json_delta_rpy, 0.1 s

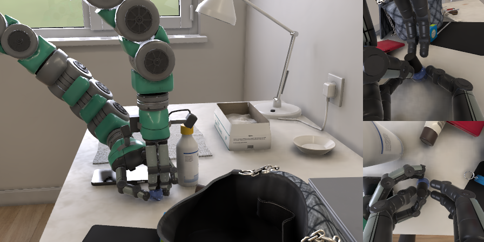R 662 -392 50, 0 0 -100, -26 -97 0, 25, tips 0 -22 145, 12 20 146, -12 20 147. L 650 -388 19, 8 -92 -38, -98 1 -21, 35, tips 0 12 143, 12 -51 147, -12 -29 148. Camera 407 -1041 390, 41 86 -30, 90 -44 -2

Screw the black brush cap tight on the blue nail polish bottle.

{"right": {"position": {"x": 0.5, "y": -0.1, "z": -0.1}, "rotation": {"roll": 0.0, "pitch": 0.0, "yaw": 10.8}}, "left": {"grip": 0.16}}
